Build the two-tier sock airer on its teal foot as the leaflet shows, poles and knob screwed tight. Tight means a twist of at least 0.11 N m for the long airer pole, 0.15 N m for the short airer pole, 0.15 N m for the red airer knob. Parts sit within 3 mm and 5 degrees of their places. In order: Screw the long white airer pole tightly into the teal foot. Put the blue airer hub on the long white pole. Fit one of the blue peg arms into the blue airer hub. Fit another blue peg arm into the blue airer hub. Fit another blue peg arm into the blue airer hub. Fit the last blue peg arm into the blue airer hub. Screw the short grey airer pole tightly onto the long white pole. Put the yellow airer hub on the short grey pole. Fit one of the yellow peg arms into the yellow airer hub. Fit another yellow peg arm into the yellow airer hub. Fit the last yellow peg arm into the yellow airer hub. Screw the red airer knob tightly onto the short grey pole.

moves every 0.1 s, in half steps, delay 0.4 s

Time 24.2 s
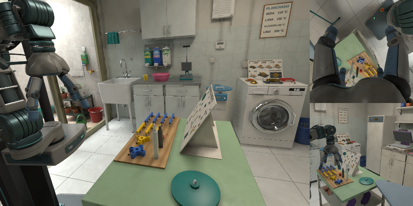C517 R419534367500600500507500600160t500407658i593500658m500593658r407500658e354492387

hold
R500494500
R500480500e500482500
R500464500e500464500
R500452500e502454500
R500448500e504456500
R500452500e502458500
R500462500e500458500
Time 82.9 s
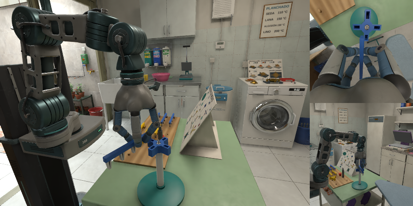C517 R484556347500600500512500401016t500483657i519500657m500518657r482500656e417477371

R513506487502502500500m502480489
R513508487m502480489
R509510491m502480489
R506508495m502480489
R502506500m502480489
R500508500m502480489
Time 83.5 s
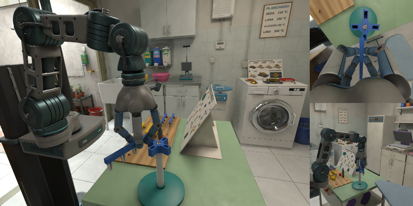C517 R486557346500600500511500401016t500483657i519500657m500518657r482500656e420478370

R500512500m502480489
R500518500m502480489
R500520500i479500489m502480489
R500520500m502480489
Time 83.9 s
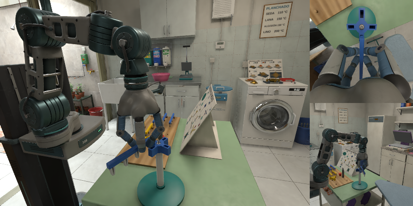C517 R487559345500600501511501401016t500483657i519500657m500518657r482500656e421479369

R500518500m502480489
R500512500m502480489
R500506500t501512494m502480489
Ri480499488m502480489
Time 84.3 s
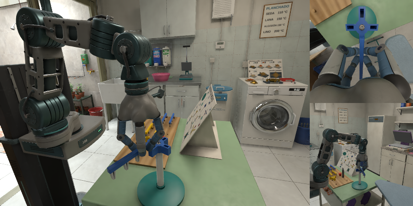C517 R487563345500600500511500401016t500483657i519500657m500518657r482500656e422479369

Rm502480489
Rm502480489
Rm502480489
Rt500509496i484500492m502485492r514500493
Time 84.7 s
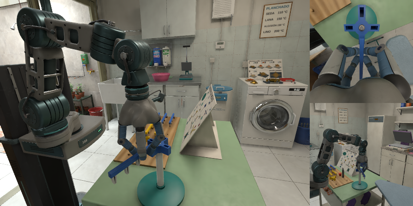C517 R487565345500600500511500401016t500483657i519500657m500518657r482500657e422479369

R500502500t500503499i495500498m501495498r505500498
Rt500499500i501500500m500501500r499500500
Rt500497500i503500500m500503500r497500500
R500496500t500495500i505500500m500505500r495500500
R500482500t500491500i508500500m500508500r491500500
R500464502t500490500i509500500m500508500r491500500
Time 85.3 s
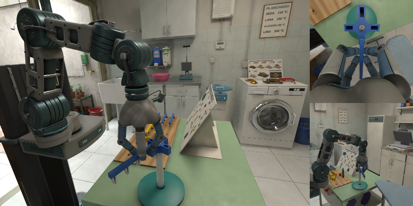C517 R487565345500600501511500401017t500483657i519500657m500519657r482500657e422479369

R501450514500498500500t500495500i503500500m500504500r496500500
R501444534t500499500m500501500
R504458566500496500500e482492522
R507480596500494500500e484494526
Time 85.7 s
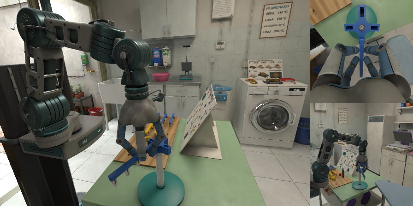C517 R487563345500600500511500401030t500476657i525500657m500525658r475500657e421479369

R507502618500494500500
R510516632500492500500
R509526636500492502500
R509532634500492502500
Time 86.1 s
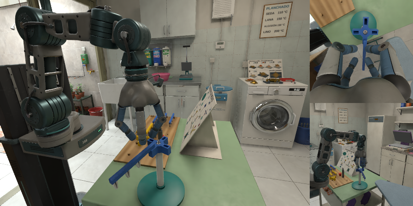C517 R488553355501600500514500401036t500473657i527500657m500527658r473500657e418477374

R508534632502490500500
R508534632502490500500t500499500i501500500m500501500r499500500
R508532632502492500500
R509532634502492500500
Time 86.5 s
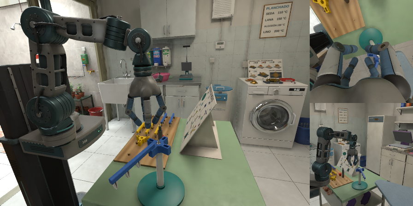C517 R489557382500600499519499402036t500473657i527500657m500527658r473500657e419476382

R509534634502492500500
R508534632500490500500
R510534632500490498500
R511532634502492498500e551520568
